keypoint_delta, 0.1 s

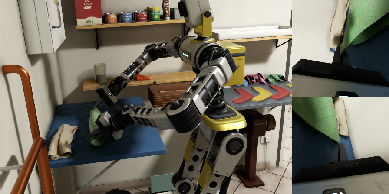R -291 518 1426, -62 43 -65, -53 -85 -6, 3. L -248 518 1085, -84 51 21, 53 85 7, 4. Base. Camera 588, -2 31 95, 100 5 0

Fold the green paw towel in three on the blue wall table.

R498502499505506501499499501 L498501500505508500500501499 B500500500
